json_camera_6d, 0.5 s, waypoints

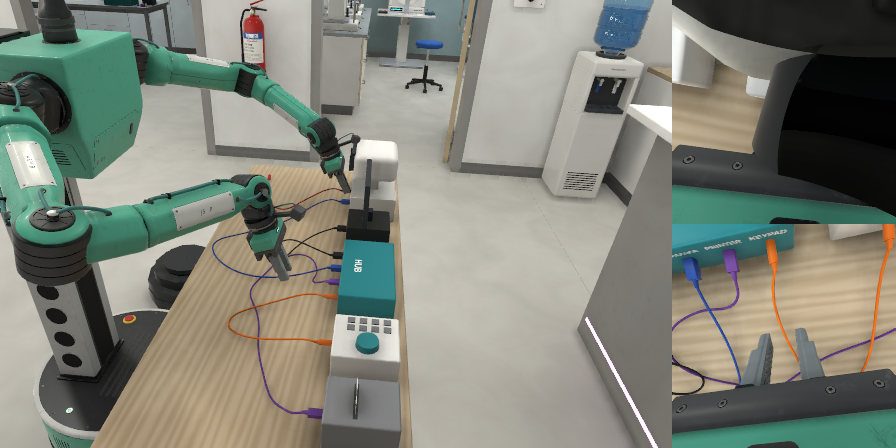R -116 106 1066, 30 83 47, -9 52 -85, 25. L 33 -117 1552, 38 81 45, -8 51 -85, 11. Base. Camera 1573, 4 -85 -52
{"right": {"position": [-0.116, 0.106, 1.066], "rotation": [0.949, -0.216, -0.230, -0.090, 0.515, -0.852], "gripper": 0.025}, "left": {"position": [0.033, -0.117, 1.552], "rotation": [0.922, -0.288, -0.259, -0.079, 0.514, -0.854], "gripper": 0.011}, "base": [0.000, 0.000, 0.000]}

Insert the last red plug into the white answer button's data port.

{"right": {"position": [-0.116, 0.106, 1.066], "rotation": [0.945, -0.224, -0.237, -0.090, 0.520, -0.849], "gripper": 0.025}, "left": {"position": [0.032, -0.120, 1.550], "rotation": [0.922, -0.289, -0.260, -0.080, 0.513, -0.855], "gripper": 0.027}, "base": [0.000, 0.000, 0.000]}
